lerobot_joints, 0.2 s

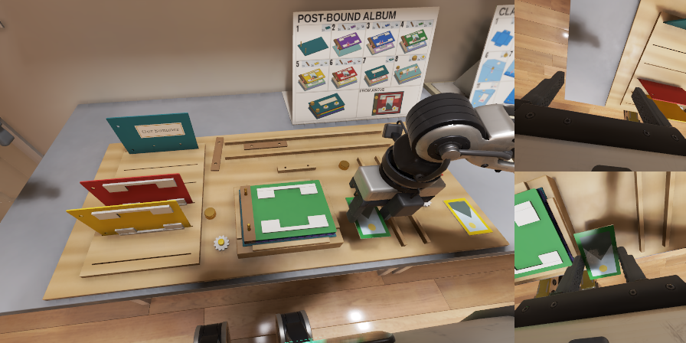R joints 66 72 -78 140 -103 89 70, 280 -242 90, 0 -1 -100, -4 -100 1, 55. L joints 106 72 -97 89 -85 99 16, 434 435 215, 0 0 -100, -1 -100 0, 110. Torso joints 399. Base. Head -7 52. Camera 115 -9 465, 61 -8 -79, -12 -99 0
{"right_j1.pos": 65.5, "right_j2.pos": 71.8, "right_j3.pos": -77.6, "right_j4.pos": 140.2, "right_j5.pos": -103.4, "right_j6.pos": 89.2, "right_j7.pos": 70.1, "right_grip.pos": 50, "left_j1.pos": 105.7, "left_j2.pos": 72.2, "left_j3.pos": -96.7, "left_j4.pos": 89.2, "left_j5.pos": -85.1, "left_j6.pos": 98.5, "left_j7.pos": 16.3, "left_grip.pos": 100, "t1.pos": 398.7, "forward.pos": 0.0, "left.pos": 0.0, "turn_left.pos": 0.0, "pan.pos": -7.0, "tilt.pos": 51.8}

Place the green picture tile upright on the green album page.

{"right_j1.pos": 66.2, "right_j2.pos": 67.7, "right_j3.pos": -77.8, "right_j4.pos": 139.3, "right_j5.pos": -103.6, "right_j6.pos": 90.7, "right_j7.pos": 53.0, "right_grip.pos": 41, "left_j1.pos": 105.7, "left_j2.pos": 72.2, "left_j3.pos": -96.7, "left_j4.pos": 89.2, "left_j5.pos": -85.1, "left_j6.pos": 98.5, "left_j7.pos": 16.3, "left_grip.pos": 100, "t1.pos": 398.8, "forward.pos": 0.1, "left.pos": 0.0, "turn_left.pos": 0.0, "pan.pos": -7.0, "tilt.pos": 51.8}
